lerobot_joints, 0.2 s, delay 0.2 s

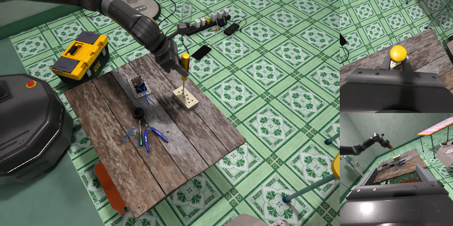R joints 45 0 50 90 -85 114, 617 50 558, -9 99 -7, 94 6 -34, 110. L joints 6 67 84 37 -72 58, 479 697 514, 31 50 -81, 84 -54 0, 27. Torso joints 311. Camera 880 339 1080, -43 31 -85, 59 81 0
{"right_j1.pos": 45.1, "right_j2.pos": 0.3, "right_j3.pos": 50.1, "right_j4.pos": 90.0, "right_j5.pos": -85.3, "right_j6.pos": 114.0, "right_grip.pos": 100, "left_j1.pos": 5.7, "left_j2.pos": 66.8, "left_j3.pos": 84.4, "left_j4.pos": 36.5, "left_j5.pos": -72.5, "left_j6.pos": 57.7, "left_grip.pos": 25, "t1.pos": 311.0}

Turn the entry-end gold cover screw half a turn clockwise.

{"right_j1.pos": 45.2, "right_j2.pos": 0.3, "right_j3.pos": 50.0, "right_j4.pos": 90.0, "right_j5.pos": -85.2, "right_j6.pos": 114.0, "right_grip.pos": 100, "left_j1.pos": 4.0, "left_j2.pos": 68.1, "left_j3.pos": 84.3, "left_j4.pos": 39.7, "left_j5.pos": -68.6, "left_j6.pos": 53.4, "left_grip.pos": 0, "t1.pos": 310.8}
